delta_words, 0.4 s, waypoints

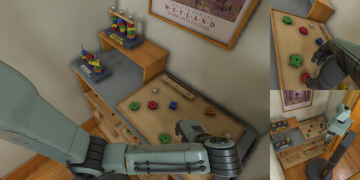R 190 592 228, -1 100 1, 7 -1 100, 47, tips 19 23 149, 31 89 150, 8 90 149, -13 48 79. Base. Camera 678, 0 76 64, 100 0 0

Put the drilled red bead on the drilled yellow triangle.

R right 6 down 13 near 7 tipaway 0 close 1t500500500i500500500m500500500r500500500 B500500500
